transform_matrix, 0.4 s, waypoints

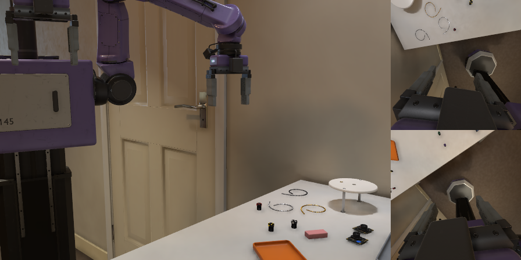R 418 22 1186, 0 0 -100, 0 -100 0, 94. L 317 491 1081, 0 0 -100, 0 -100 0, 94. Base. Camera 1193 -34 1156, -89 43 -15, 44 90 -1
right matrix: 1.000 0.001 0.004 0.418 0.001 -1.000 0.000 0.022 0.004 0.000 -1.000 1.186; gripper: 0.094
left matrix: 1.000 0.000 0.005 0.317 0.000 -1.000 0.000 0.491 0.005 0.000 -1.000 1.081; gripper: 0.094
base: 0.000 0.000 0.000

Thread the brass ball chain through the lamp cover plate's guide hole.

right matrix: 1.000 0.000 0.000 0.423 0.000 -1.000 0.000 0.022 0.000 0.000 -1.000 1.184
left matrix: 1.000 0.000 0.000 0.322 0.000 -1.000 0.000 0.491 0.000 0.000 -1.000 1.079
base: 0.083 0.000 0.000
